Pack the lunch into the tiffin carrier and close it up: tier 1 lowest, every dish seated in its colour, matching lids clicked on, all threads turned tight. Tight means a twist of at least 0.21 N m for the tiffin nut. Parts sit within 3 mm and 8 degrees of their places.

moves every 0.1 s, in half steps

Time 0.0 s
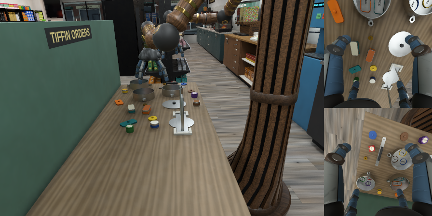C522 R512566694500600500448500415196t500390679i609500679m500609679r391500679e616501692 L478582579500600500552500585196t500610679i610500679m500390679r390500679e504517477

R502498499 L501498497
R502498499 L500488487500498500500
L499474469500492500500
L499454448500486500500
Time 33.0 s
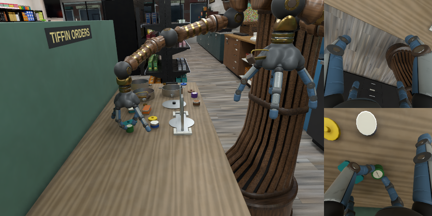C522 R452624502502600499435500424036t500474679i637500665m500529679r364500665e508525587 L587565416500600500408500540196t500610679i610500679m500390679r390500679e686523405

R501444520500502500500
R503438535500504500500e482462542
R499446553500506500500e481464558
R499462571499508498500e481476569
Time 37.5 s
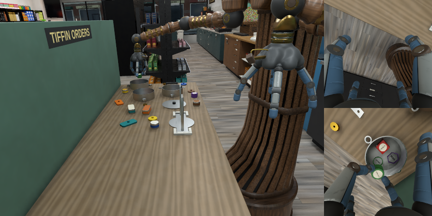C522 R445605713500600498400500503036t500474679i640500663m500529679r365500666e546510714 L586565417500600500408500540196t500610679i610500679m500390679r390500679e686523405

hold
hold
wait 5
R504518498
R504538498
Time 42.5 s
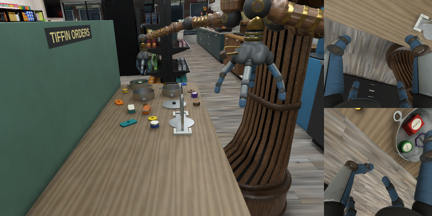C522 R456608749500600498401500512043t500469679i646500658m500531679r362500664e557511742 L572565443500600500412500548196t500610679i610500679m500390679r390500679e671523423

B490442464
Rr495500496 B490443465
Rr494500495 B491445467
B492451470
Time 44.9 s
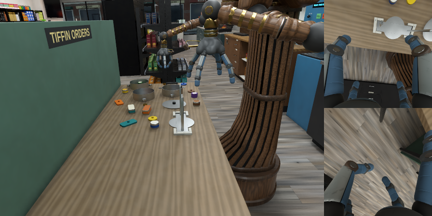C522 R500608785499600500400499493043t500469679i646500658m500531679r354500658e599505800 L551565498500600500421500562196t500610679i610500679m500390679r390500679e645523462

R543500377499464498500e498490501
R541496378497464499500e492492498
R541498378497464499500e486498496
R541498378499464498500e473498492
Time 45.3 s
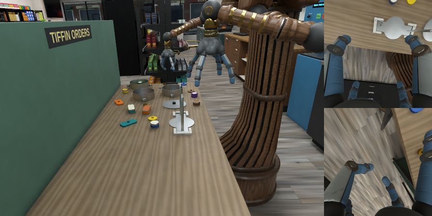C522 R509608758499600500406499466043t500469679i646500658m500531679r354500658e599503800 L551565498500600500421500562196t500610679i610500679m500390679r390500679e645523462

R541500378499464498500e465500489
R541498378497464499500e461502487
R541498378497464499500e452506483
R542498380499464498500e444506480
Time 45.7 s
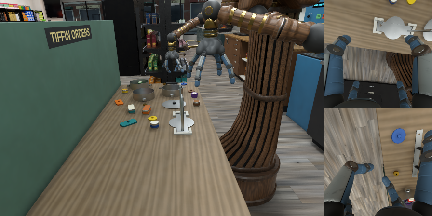C522 R518608731500600500419500441043t500469679i646500658m500531679r354500658e591502797 L551565498500600500421500562196t500610679i610500679m500390679r390500679e644523462

R542498380499464498500e434508474
R539500379499464498500e427508469
R539500379499464498500e421516463
R542498380500464500500e414514453
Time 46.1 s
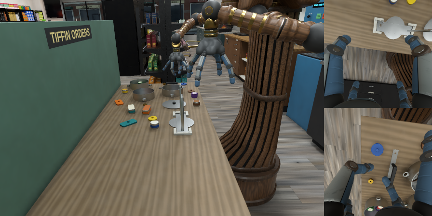C522 R527608704500600500438500421043t500469679i646500658m500531679r354500658e575504790 L551565498500600500421500562196t500610679i610500679m500390679r390500679e645523462

R542498380498466501500e411516444
R542498380497466499500
R540498381499464498500
R542500380500464500500e399520409
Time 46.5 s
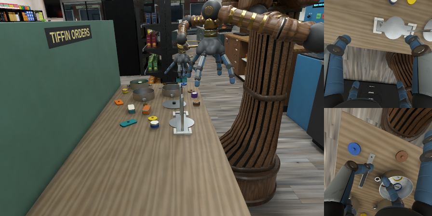C522 R535607677500600500462501408043t500469679i646500658m500531679r354500658e554508775 L551565497500600500421500562196t500610679i610500679m500390679r390500679e645523462

R542498380498464501500
R542496380498464501500
R540496381500464500500
R541500382499464498500e425520372
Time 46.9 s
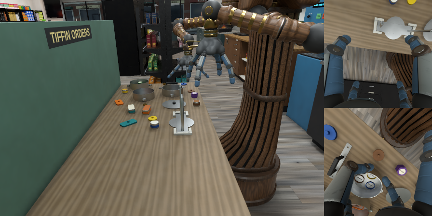C522 R544607650500600501488501401043t500469679i646500658m500531679r354500658e533513750 L551565497500600500421500562196t500610679i610500679m500390679r390500679e644523462

R539500391497468499500e439512378
R535498404498472501500
R528498426498476501500
R522498447497484499500
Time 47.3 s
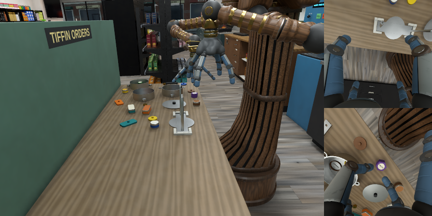C522 R551607628500600501511501401043t500469679i646500658m500531679r354500658e522516725 L551565497500600500421500562196t500610679i610500679m500390679r390500679e644523462

R511498474497492499500
hold
hold
hold
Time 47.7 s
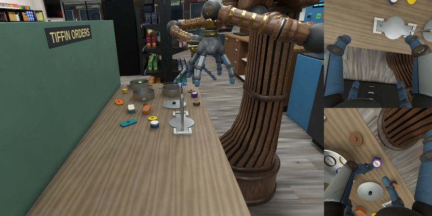C522 R552607625500600500514500401043t500469679i646500658m500531679r354500658e521516722 L551565498500600500421500562196t500610679i610500679m500390679r390500679e644523462

hold
R503500501
hold
R502500504
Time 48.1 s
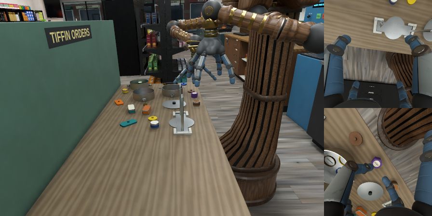C522 R552607625500600500514500401043t500469679i646500658m500531679r354500658e521517722 L551565497500600500421500562196t500610679i610500679m500390679r390500679e645523462

R503500505
R503500505
hold
hold
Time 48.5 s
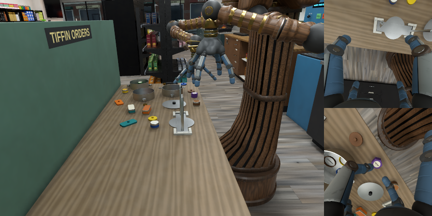C522 R552607625500600500514500401043t500469679i646500658m500531679r354500658e521517722 L551565497500600500421500562196t500610679i610500679m500390679r390500679e644523462

R502518504t500498500m500502500
R502538504500498500500t500494500m500506500
R500552504e503526494
R500556504m500504500e503526494
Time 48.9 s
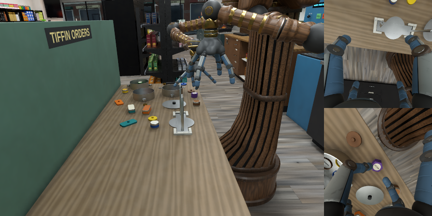C522 R552615626500600500515500401052t500464679i646500658m500535679r354500658e522521722 L551565497500600500421500562196t500610679i610500679m500390679r390500679e644523462

R502550504
R504538503
R501524502
R501518502
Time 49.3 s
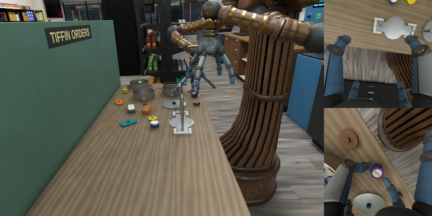C522 R552623626500600500515500401054t500463679i646500658m500537679r354500658e523526722 L551565497500600500421500562196t500610679i610500679m500390679r390500679e645523462

hold
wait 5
R501498502
hold
hold
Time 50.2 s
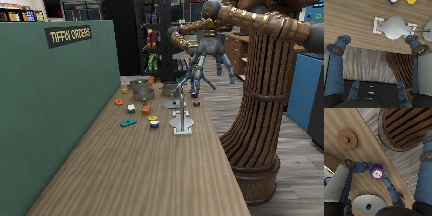C522 R552625626500600500515500401054t500463679i646500658m500537679r354500658e523527722 L551565497500600500421500562196t500610679i610500679m500390679r390500679e645523462

hold
Rt500505500m500495500
hold
Rt500505500m500495500
Rt500505500m500494500
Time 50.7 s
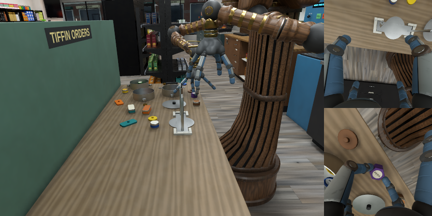C522 R552625626500600500515500401044t500469679i646500658m500532679r354500658e523527722 L551565497500600500421500562196t500610679i610500679m500390679r390500679e645523462

Rt500505500m500494500
Rt500505500m500494500
Rt500502499m500497498
Rt500502498i496500504m500495497r504500504
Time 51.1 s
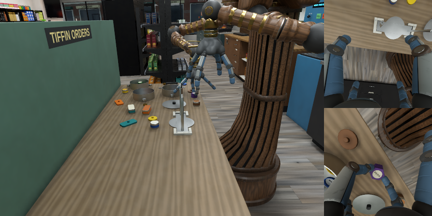C522 R552625626500600500515500401039t500471679i646500658m500529680r354500658e523526722 L551565497500600500421500562196t500610679i610500679m500390679r390500679e645523462

Ri494500505r507500506
Ri494500505m500496498
Rt500503499r503500503
Ri495500503m500497499r504500503
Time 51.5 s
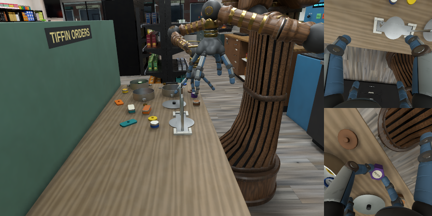C522 R552625626500600500515500401039t500471679i640500663m500529679r360500663e523527722 L551565497500600500421500562196t500610679i610500679m500390679r390500679e645523462

hold
R501488502i496500503r502500502
R501470502r502500501
R495452507
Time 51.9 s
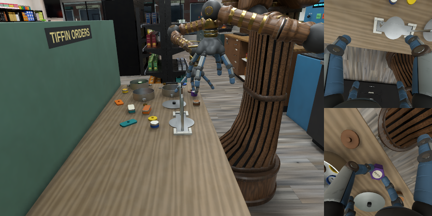C522 R552620626500600500515500401039t500471679i635500666m500529679r364500666e523525722 L551565497500600500421500562196t500610679i610500679m500390679r390500679e645523462

R484440513500498500500r500500499
R466438525500496500500r501500501e502444533
R446444536500494500500
R432454543500494500500
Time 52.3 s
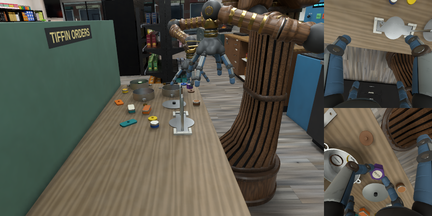C522 R542608632500600500519500402039t500471679i635500667m500529679r365500667e523514730 L551565497500600500421500562196t500610679i610500679m500390679r390500679e645523462

R426468549500494500500
R417482553500494500500e522468554
R407492559500492500500e525474555
R398496564501492502500e525480550
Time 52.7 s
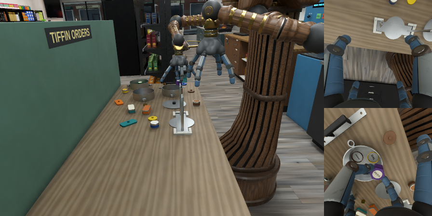C522 R523604644501600500524500403039t500471679i635500667m500529679r366500667e529507743 L551565497500600500421500562196t500610679i610500679m500390679r390500679e645523462

R395498567501492502500e524486544
R394500568501492502500e520488537
R392498569501492502500e519492531
R394498568501492502500e512494523
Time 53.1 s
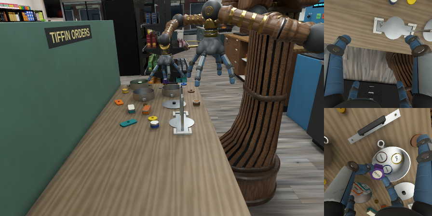C522 R499604659501600500530500405039t500471679i635500667m500529679r366500667e534504752 L551565497500600500421500562196t500610679i610500679m500390679r390500679e645523462

R395498567499492503500e509498513
R394500568499492503500e504502507
R394498568501490502500e499506498
R394498568501490502500e496508493
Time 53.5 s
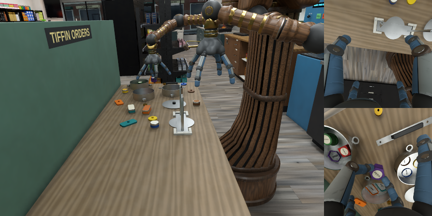C522 R475604674501600500537500407039t500471679i635500667m500529679r366500667e535505754 L551565497500600500421500562196t500610679i610500679m500390679r390500679e645523462

R395498566499492503500e490514485
R395500566500492504500e486512478
R395500566502492504500
R396496565502492504500
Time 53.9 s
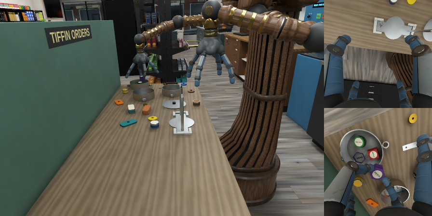C522 R451604688501600500543499410039t500471679i635500667m500529679r366500667e533507750 L551565497500600500421500562196t500610679i610500679m500390679r390500679e645522462

R409504558501492502500
R424502548502494504500e476516456
R445502536502496504500e479510461
R467500522e488506473
